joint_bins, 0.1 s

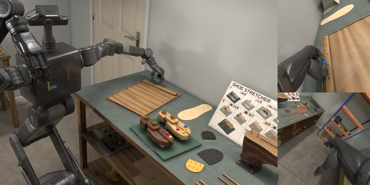R joints 128 48 -64 82 -94 115 -147, 420 -304 579, 0 0 -100, 100 0 0, 96, tips 15 -12 123, 21 106 124, 4 106 125, -13 107 122, -28 104 102. L joints 108 120 -119 51 127 -51 -63, 80 814 51, 0 0 -100, -94 -35 0, 5, tips 18 -32 107, 18 -60 108, 7 -44 67, -10 -41 60, -21 -40 54. Torso joints 302. Base. Camera 1284 -775 1022, -58 67 -47, 73 68 6

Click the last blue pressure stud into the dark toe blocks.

128 128 128 128 128 128 128 255 128 128 128 128 128 128 128 128 128 128 128 128 128 128 128 115 131 144 144 124 124 134 0 128 129 128 128 128 128 128 128 128 128 128 128 128 127 127 128 128 128 128
